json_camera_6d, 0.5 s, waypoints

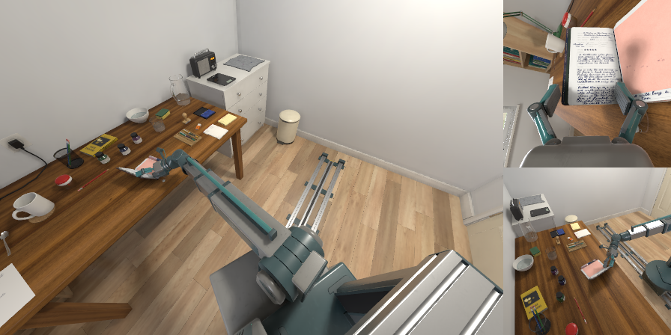R -555 39 880, -91 38 19, 23 6 97, 89. Base. Camera 772, 0 -63 -77
{"arm": {"position": [-0.555, 0.039, 0.880], "rotation": [-0.352, -0.925, 0.146, 0.235, 0.064, 0.970], "gripper": 0.089}, "base": [0.000, 0.000, 0.000]}

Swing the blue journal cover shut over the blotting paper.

{"arm": {"position": [-0.544, 0.017, 0.889], "rotation": [-0.298, -0.841, 0.451, 0.095, 0.444, 0.891], "gripper": 0.077}, "base": [0.000, 0.000, 0.000]}
